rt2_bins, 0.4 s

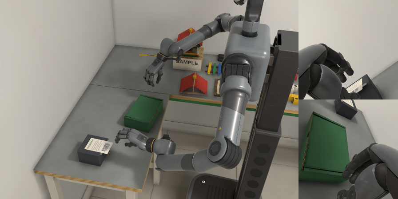R 498 -166 138, 3 -4 -100, 56 83 -1, 22, tips 17 28 124, 25 66 125, 6 67 125, -14 67 121. L 511 291 110, 75 -8 -66, -66 4 -75, 32, tips 17 -24 123, 26 -74 125, 6 -71 124, -15 -71 121. Base. Camera 81 1265 1152, 24 -76 -61, -96 -30 -1

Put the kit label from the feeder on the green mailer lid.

0 128 128 128 128 129 127 196 128 128 128 128 128 128 128 128 128 128 128 128 139 147 104 132 108 147 171 128 128 128 128 129 128 128 128 128 128 128 128 128 128 128
